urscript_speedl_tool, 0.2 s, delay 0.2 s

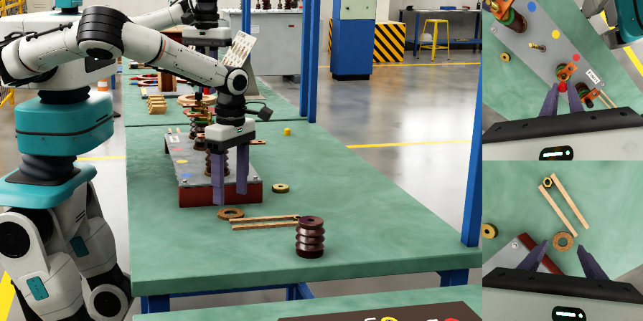R -22 479 1347, 0 100 0, -58 0 -82, 77. L -91 306 1727, 0 100 0, -91 0 42, 21. Base. Camera 532, 0 28 96, 100 0 0

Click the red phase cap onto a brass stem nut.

speedl(in_tool([0.000, 0.000, 0.000, 0.00, 0.00, 0.00]), a=5) # right
rq_move(101) # right
speedl(in_tool([0.000, 0.002, 0.001, 0.00, 0.00, 0.00]), a=5) # left
rq_move(255) # left
set_base([0.000, 0.000, 0.00])
